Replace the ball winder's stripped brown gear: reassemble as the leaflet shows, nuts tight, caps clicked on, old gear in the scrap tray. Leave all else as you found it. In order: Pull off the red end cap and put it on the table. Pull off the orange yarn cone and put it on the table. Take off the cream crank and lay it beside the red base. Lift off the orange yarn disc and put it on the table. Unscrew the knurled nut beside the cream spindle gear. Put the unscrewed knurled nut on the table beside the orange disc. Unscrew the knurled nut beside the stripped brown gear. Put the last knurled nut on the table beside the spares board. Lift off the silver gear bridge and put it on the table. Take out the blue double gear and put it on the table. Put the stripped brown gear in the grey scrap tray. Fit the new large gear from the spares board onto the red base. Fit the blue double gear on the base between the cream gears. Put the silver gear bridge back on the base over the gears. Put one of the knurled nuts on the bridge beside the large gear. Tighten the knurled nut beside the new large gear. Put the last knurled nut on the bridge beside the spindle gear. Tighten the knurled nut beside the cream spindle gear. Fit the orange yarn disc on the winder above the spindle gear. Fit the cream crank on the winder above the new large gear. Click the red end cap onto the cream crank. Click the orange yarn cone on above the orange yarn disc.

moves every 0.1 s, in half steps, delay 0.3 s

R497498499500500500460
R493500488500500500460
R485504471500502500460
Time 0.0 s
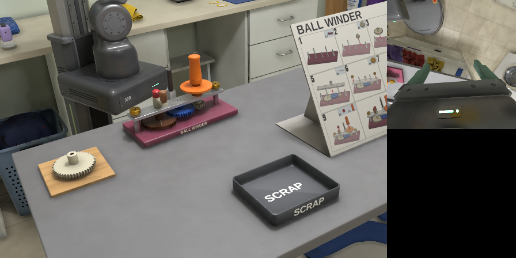C529 R537573627500600500563500577110e452484608

R473508446500504500500
R463510424500506500500
R456512410500506500460
R454512406500506500472
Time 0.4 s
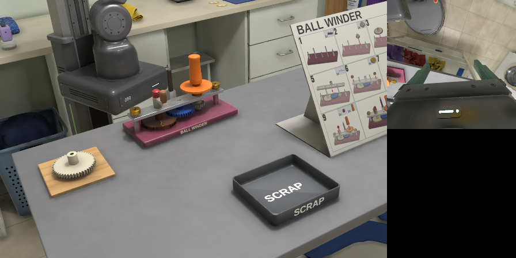C529 R533575619500600500565500576080e449483606

R453514404500506500500
R453514402498506501500
R453514402498508501500
R453514404498508501500
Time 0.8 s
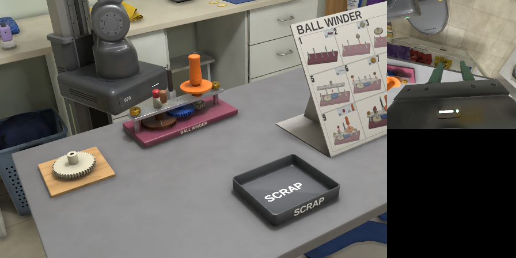C529 R524577601500600501568500573042e440482601

R453514404497506499500
R453514402497506499500
R453514402498506501500
R455514404498506501500
